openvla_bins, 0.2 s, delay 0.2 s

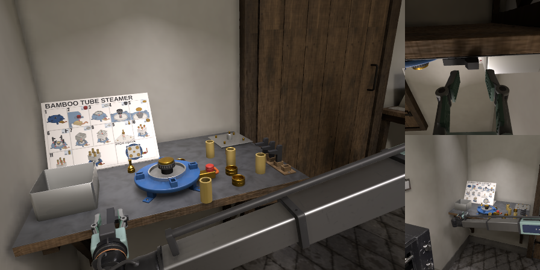R -240 215 664, -34 -28 90, -94 15 -31, 43. Base. Camera 430, -5 -95 -31

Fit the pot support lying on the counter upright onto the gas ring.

128 136 130 128 128 128 113 128 128 128
